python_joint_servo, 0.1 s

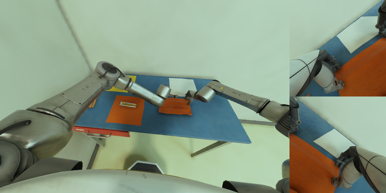R joints 47 60 -62 89 -136 48 -128, 656 -300 148, 0 0 -100, 100 0 0, 36, tips 14 24 134, 25 77 135, 6 77 135, -12 78 132. L joints 79 16 -108 85 37 -62 113, 656 -83 149, -1 -1 -100, -100 -1 1, 36, tips 14 -24 134, 25 -77 135, 7 -77 135, -11 -78 131. Torso joints 850. Base. Head 6 50. Camera 131 6 796, 64 7 -77, 11 -99 0
right.servo_j([0.818, 1.042, -1.084, 1.550, -2.379, 0.836, -2.235])
right.gripper.move(0.036)
right.move_thumb(0.014, 0.024, 0.134)
right.move_index(0.025, 0.077, 0.135)
right.move_middle(0.006, 0.077, 0.135)
right.move_ring(-0.012, 0.078, 0.132)
left.servo_j([1.372, 0.285, -1.880, 1.488, 0.651, -1.084, 1.977])
left.gripper.move(0.036)
left.move_thumb(0.014, -0.024, 0.134)
left.move_index(0.025, -0.077, 0.135)
left.move_middle(0.007, -0.077, 0.135)
left.move_ring(-0.011, -0.078, 0.131)
torso.move(0.850)
base.move(0.000, 0.000, 0.000)
head.move(0.106, 0.874)

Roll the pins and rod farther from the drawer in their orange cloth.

right.servo_j([0.817, 1.041, -1.085, 1.549, -2.379, 0.836, -2.235])
right.gripper.move(0.033)
right.move_thumb(0.014, 0.028, 0.134)
right.move_index(0.025, 0.076, 0.135)
right.move_middle(0.006, 0.076, 0.135)
right.move_ring(-0.012, 0.074, 0.132)
left.servo_j([1.372, 0.283, -1.880, 1.486, 0.659, -1.083, 1.972])
left.gripper.move(0.033)
left.move_thumb(0.014, -0.027, 0.134)
left.move_index(0.025, -0.075, 0.135)
left.move_middle(0.007, -0.076, 0.135)
left.move_ring(-0.011, -0.073, 0.131)
head.move(0.107, 0.874)
